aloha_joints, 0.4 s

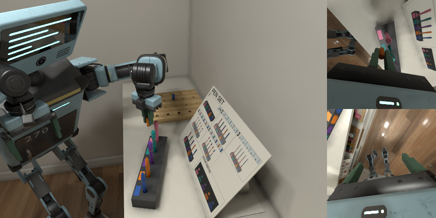R joints 151 35 -80 121 -56 99 -89, 348 -115 1065, 0 0 -100, 0 -100 0, 110. L joints 128 54 -76 117 -78 105 -24, 444 254 973, -1 0 -100, 100 2 -1, 16. Torso joints 333. Base. Camera 952 -259 1489, -54 65 -54, 79 62 -4
[2.238, 0.951, -1.330, 2.039, -1.356, 1.840, -0.426, 0.15, 2.628, 0.602, -1.398, 2.113, -0.978, 1.727, -1.546, 1.00, 0.333, 0.000, 0.000, 0.000]

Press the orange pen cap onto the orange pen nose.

[2.348, 0.651, -1.461, 1.745, -1.355, 1.778, -0.426, 0.00, 2.627, 0.604, -1.399, 2.116, -0.979, 1.725, -1.546, 1.00, 0.334, 0.000, 0.000, 0.000]
